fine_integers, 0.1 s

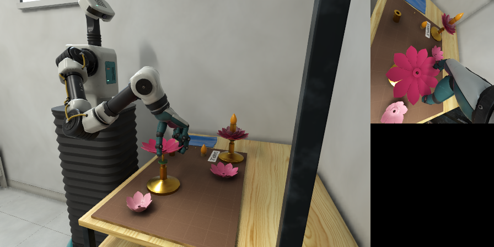R 515 -380 159, 6 -24 -97, 56 81 -17, 72, tips 15 2 125, 23 92 125, 6 86 125, -10 43 56, -22 42 51. Base. Camera 696 -953 407, -23 94 -26, 97 24 1
51452,-37996,15857,8774,28660,-3252,7197,1470,177,12459,2325,9185,12479,629,8563,12458,-987,4285,5561,-2186,4154,5054,0,0,0

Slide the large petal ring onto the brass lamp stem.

51469,-37969,15599,8793,28675,-3243,5667,1574,1292,12527,2270,8229,12517,630,8549,12455,-1003,4266,5579,-2155,4154,5046,13,4,-4
